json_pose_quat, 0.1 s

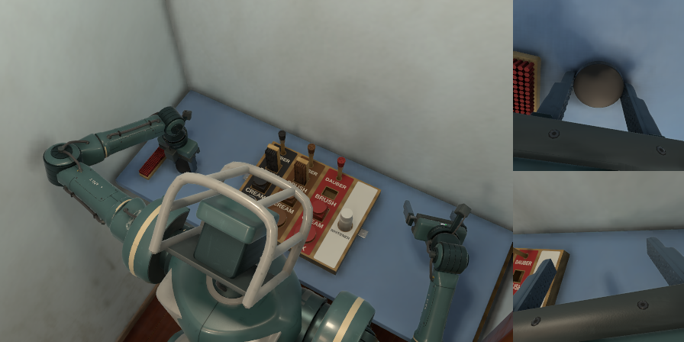R 502 -249 127, 74 40 -54, 35 -92 -19, 110. L 367 441 14, 0 0 -100, 0 -100 0, 55. Base. Camera -233 -288 1369, 42 33 -84, 52 -85 -7
{"right": {"position": [0.502, -0.249, 0.127], "rotation": [0.169, -0.871, -0.115, -0.446], "gripper": 0.110}, "left": {"position": [0.367, 0.441, 0.014], "rotation": [0.001, 1.000, 0.002, -0.001], "gripper": 0.055}, "base": [0.000, 0.000, 0.000]}

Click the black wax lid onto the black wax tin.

{"left": {"position": [0.367, 0.438, 0.025], "gripper": 0.044}}
